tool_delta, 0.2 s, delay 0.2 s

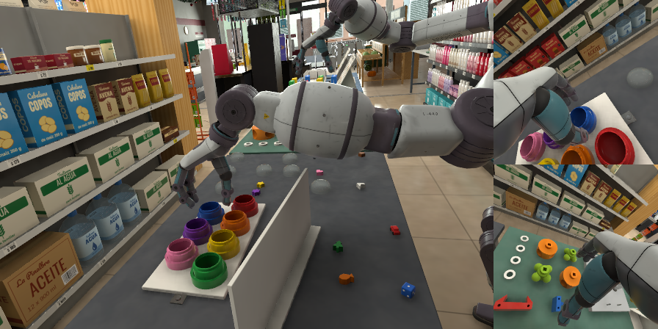R 266 130 1364, 0 100 0, -81 0 59, 119, tips 21 -14 152, 30 130 154, 6 130 155. L -134 338 696, 0 100 0, 96 0 -27, 67, tips 22 -14 154, 30 -101 155, 6 -101 154. Base. Camera 402, -4 35 94, 99 12 0

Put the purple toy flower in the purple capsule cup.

R500500500t500500500 L530518460500500500499t500499500i500499500m500499500 B500500500
